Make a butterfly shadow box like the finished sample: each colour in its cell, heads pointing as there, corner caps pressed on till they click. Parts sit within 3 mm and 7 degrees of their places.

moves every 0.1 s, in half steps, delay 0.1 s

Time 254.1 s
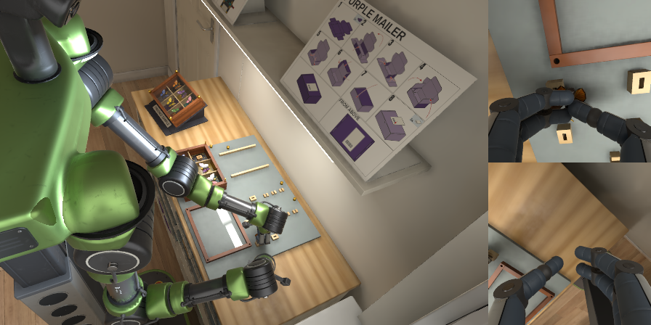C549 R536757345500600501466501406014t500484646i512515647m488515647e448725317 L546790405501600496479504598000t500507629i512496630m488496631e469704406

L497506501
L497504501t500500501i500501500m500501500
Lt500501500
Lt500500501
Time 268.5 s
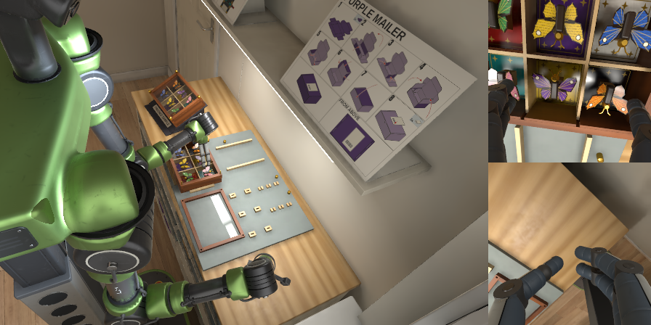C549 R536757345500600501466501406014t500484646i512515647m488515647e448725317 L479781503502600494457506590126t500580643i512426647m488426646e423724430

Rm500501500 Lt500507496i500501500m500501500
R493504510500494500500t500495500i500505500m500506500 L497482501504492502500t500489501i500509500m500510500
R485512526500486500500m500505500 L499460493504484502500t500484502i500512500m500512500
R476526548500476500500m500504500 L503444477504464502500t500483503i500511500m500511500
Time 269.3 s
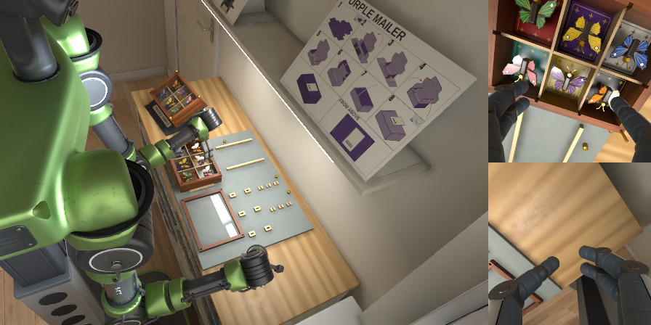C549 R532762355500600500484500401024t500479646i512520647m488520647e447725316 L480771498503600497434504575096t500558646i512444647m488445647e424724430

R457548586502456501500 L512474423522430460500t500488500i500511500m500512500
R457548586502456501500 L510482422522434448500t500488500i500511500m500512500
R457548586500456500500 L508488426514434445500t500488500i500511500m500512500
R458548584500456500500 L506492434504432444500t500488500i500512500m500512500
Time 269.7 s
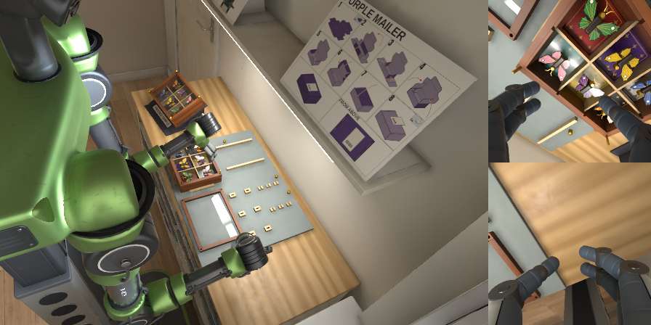C549 R525771370500600500509500400024t500479646i512520647m488520647e450725315 L483766486521597513410514542068t500543646i512458647m488459647e417725423

R460550583502456501500 L506496443494428445500t500488500i500512500m500512500
R465544574502462501500 L508498448485426450500t500488500i500512500m500512500
R470538559502468501500 L508500453477424453500t500495500i500505500m500504500
R480524539502480501500 L506500456472424459500t500495499i500504499m500504499
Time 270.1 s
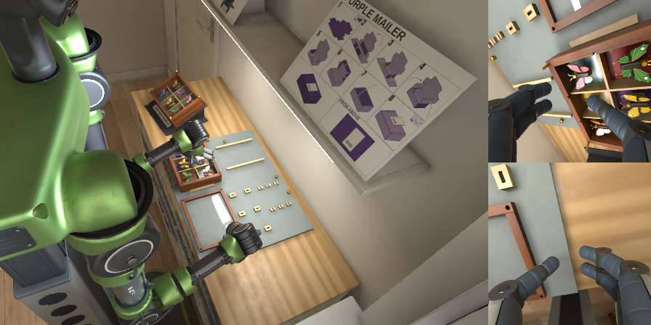C549 R518779384500600499534499406024t500479646i512520647m488520647e455725317 L485765476542587527410543504039t500528646i512472647m488473647e405725415

R488514519 L505500460467422463500t500496500i500505500m500505500
L506500461462422469500t500498499i500502499m500502499
L506502461457422474500t500495499i500505499m500504499
L509502460454424481500t500499500i500501500m500501500
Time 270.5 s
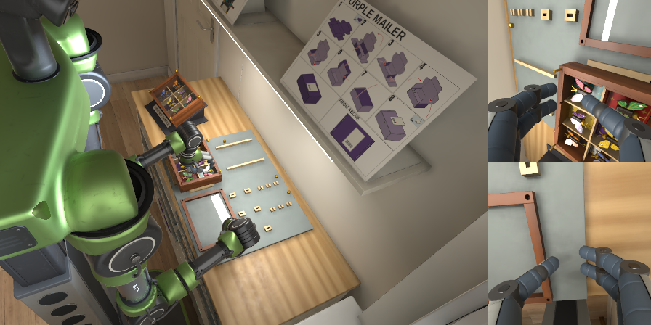C549 R516782389500600500542500409024t500479646i512520647m488520647e457725318 L486765469548582532430558458029t500523645i512477647m488478646e401725412

L509504460453424487500t500497500i500503500m500503500
L510504458449424494500t500500501i500501501m500501501
L511506456448426501500t500498500i500502500m500501500
L511510452446428509500t500501500i500500501
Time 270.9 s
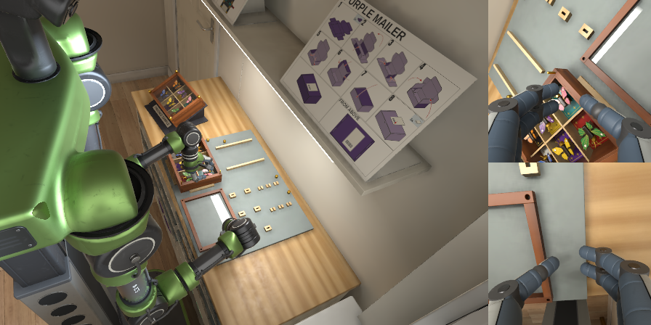C549 R516782389499600500542500409024t500479646i512520647m488520647e457725318 L488766462541586530463546419024t500521645i512479646m488480646e401725412

L514514446445430520500i500501500
L517520439448434532500i500500499
L519528431453438544500i500500499m500499500
L519540431461440543500
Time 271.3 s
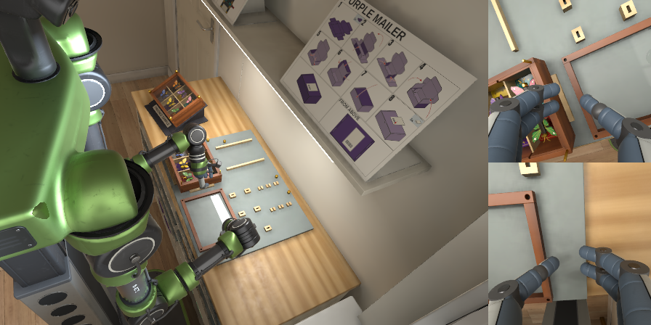C549 R516782389499600500542500409024t500479646i512520647m488520647e457725318 L490768453523596515498516401024t500521645i512480647m488481646e406725415

L515550434473438531500
L510558445485444517500
L505560460495456506500
L500548478497472501500
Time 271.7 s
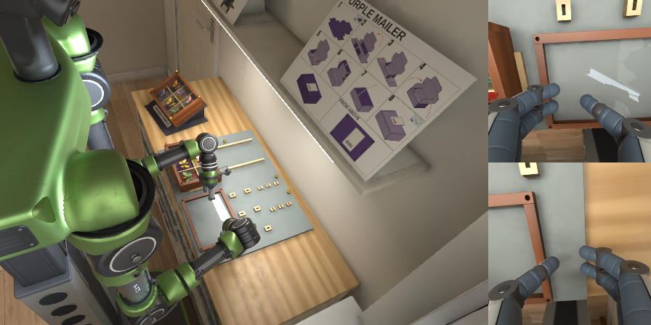C549 R516782389499600500542500409024t500479646i512520647m488520647e457725318 L493776442500600501531501405025t500522645i512480646m488480646e411725418

L500528491
hold
hold
hold
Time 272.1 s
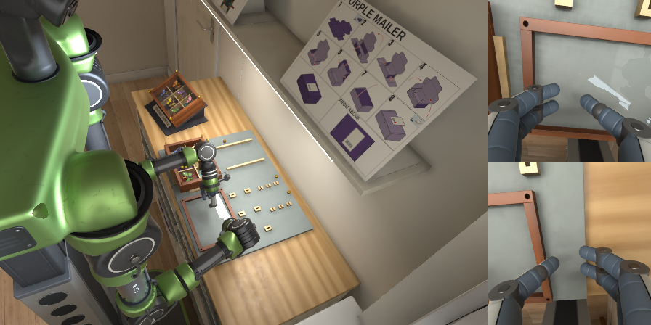C549 R516782389499600500542500409024t500479646i512520647m488520647e457725318 L493782439499600500542500409025t500522645i512480646m488480646e409725417

hold
R485500517 L489498512
R473502536 L480498526
R463506551500502500500 L474498538501502498500
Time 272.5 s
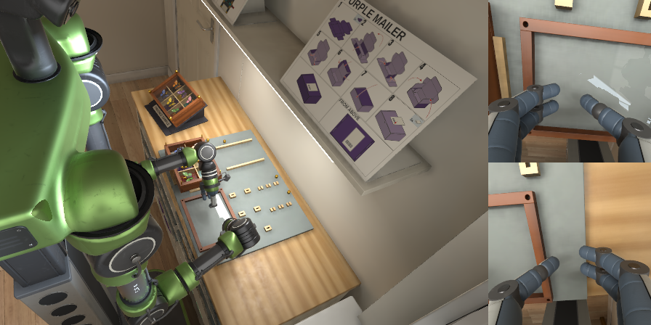C549 R516782389499600500542500409024t500479646i512520647m488520647e457725318 L493783440499600500542500409025t500522645i512480646m488480646e408725417

R462512553 L472498542
R470522541 L474498543502504501500
R481530524501502498500 L477498537
R491534509 L485498526502502501500
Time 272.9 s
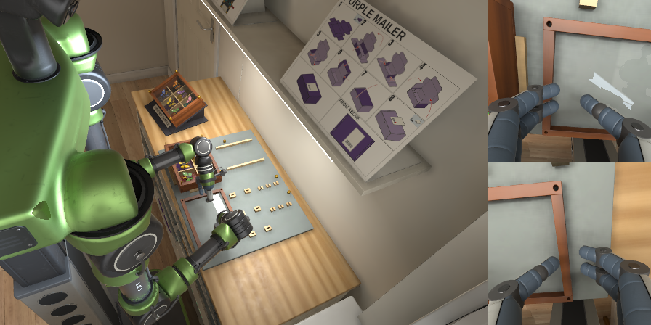C549 R510784398499600500541500409024t500479646i512520647m488520647e458725319 L489782446500600500541500409025t500522645i512480646m488480646e408725417

R496532500
R499522497
R499512497
hold
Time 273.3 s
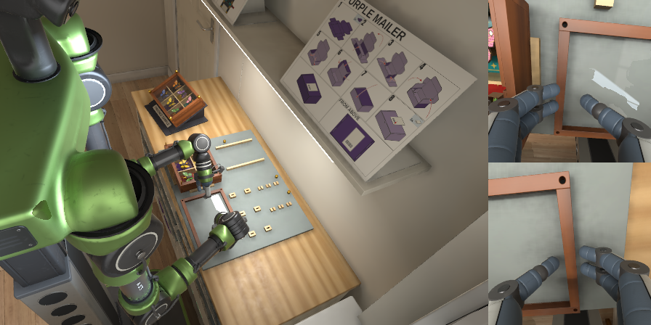C549 R509790399500600500541500409024t500479646i512520647m488520647e458725319 L487782450500600500541500409025t500522645i512480646m488480646e409725417

hold
Rt500505500i500496500m500496500
Ri500495500m500495500
Rt500506500i500495500m500495500
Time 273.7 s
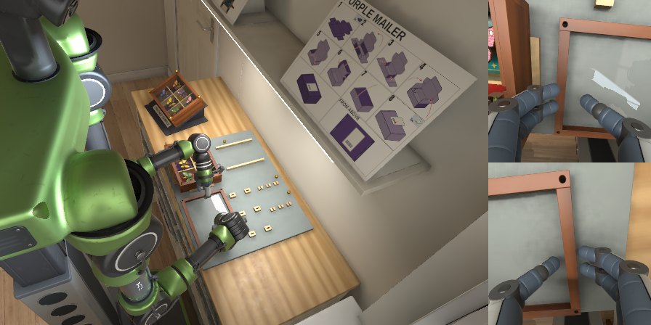C549 R509790399500600500541500409020t500481646i512518647m488518647e458725319 L487782450500600500541501409025t500522645i512480646m488480646e409725417

Rt500506500i500495500m500495500
Rt500506500i500500499m500499500
Rt500506500
Rt500504500i500501500
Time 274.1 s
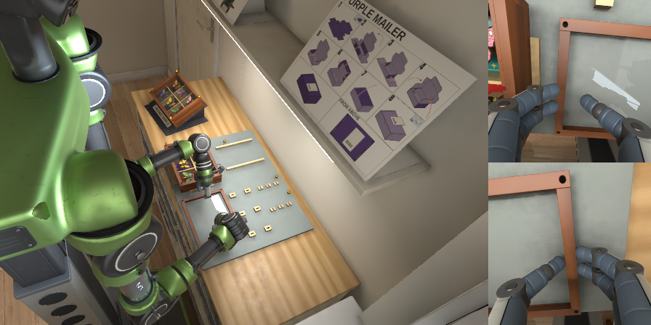C549 R509790399500600500541500409012t500487646i512516647m488516647e458725319 L487782450500600500541501409025t500522645i512480646m488480646e409725417

Rt500508496i500492498m500492497
Rt500514492i500485495m500485494
Rt500519489i500481493m500481492
Ri500483493
